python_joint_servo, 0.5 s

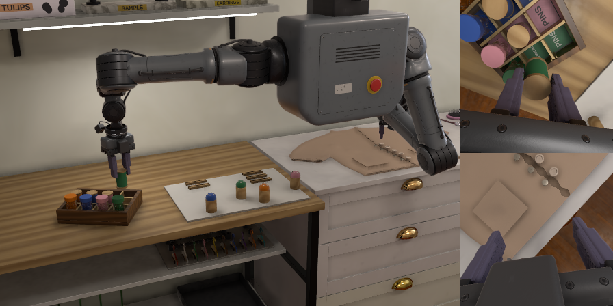R joints -23 12 14 135 63 -90 -28, 307 -471 149, 36 -31 -88, -64 -77 0, 94. L joints 96 80 -115 93 -71 0 -61, 395 544 149, 0 0 -100, 27 -96 0, 35. Torso joints 488. Camera -1267 833 812, 87 -35 -35, -38 -92 -2
right.servo_j([-0.409, 0.202, 0.246, 2.353, 1.095, -1.573, -0.492])
right.gripper.move(0.094)
left.servo_j([1.679, 1.396, -2.006, 1.630, -1.245, 0.003, -1.067])
left.gripper.move(0.035)
torso.move(0.488)

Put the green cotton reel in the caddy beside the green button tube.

right.servo_j([-0.408, 0.201, 0.247, 2.353, 1.096, -1.573, -0.494])
left.servo_j([1.625, 1.376, -2.020, 1.609, -1.179, 0.000, -1.067])
left.gripper.move(0.032)
